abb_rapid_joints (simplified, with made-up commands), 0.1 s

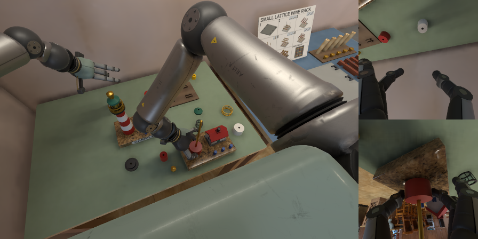R joints 96 -3 -141 104 -68 11 -149, 362 -189 862, -17 -54 -83, 94 -34 3, 50, tips 0 -35 145, 23 78 145, 0 33 146, -23 78 145. L joints 90 29 -99 74 -49 -9 21, 763 117 1031, 51 -24 -83, 39 92 -3, 61, tips 0 40 145, 23 -98 133, 0 -39 147, -23 -95 135. Torso joints 820. Base. Head -21 57. Camera 122 -23 1532, 50 -19 -84, -36 -93 0
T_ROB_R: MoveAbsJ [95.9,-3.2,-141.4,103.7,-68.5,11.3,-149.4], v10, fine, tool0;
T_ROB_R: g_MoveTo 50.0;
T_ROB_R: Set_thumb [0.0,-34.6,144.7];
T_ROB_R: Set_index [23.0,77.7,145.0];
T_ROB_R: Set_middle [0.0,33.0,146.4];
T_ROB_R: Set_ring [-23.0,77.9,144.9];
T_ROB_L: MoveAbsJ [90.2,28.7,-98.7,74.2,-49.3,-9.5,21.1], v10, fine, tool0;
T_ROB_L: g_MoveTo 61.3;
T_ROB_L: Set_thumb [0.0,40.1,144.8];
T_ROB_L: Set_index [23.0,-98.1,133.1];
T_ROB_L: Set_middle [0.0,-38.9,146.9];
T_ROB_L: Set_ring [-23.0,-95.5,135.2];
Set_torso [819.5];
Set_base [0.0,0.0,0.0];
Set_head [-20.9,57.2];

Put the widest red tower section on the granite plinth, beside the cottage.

T_ROB_R: MoveAbsJ [94.8,-2.6,-140.8,103.2,-69.2,10.1,-149.8], v100, fine, tool0;
T_ROB_R: g_MoveTo 35.1;
T_ROB_R: Set_thumb [0.0,-17.1,140.9];
T_ROB_R: Set_index [23.0,77.3,145.2];
T_ROB_R: Set_middle [0.0,7.3,139.4];
T_ROB_R: Set_ring [-23.0,78.6,145.1];
T_ROB_L: MoveAbsJ [90.2,28.7,-98.6,74.1,-49.4,-9.4,21.1], v30, fine, tool0;
T_ROB_L: g_MoveTo 60.8;
T_ROB_L: Set_thumb [0.0,40.2,145.1];
T_ROB_L: Set_index [23.0,-101.8,129.5];
T_ROB_L: Set_middle [0.0,-38.8,147.0];
T_ROB_L: Set_ring [-23.0,-99.5,131.6];
Set_torso [818.5];
Set_base [0.1,0.0,0.0];
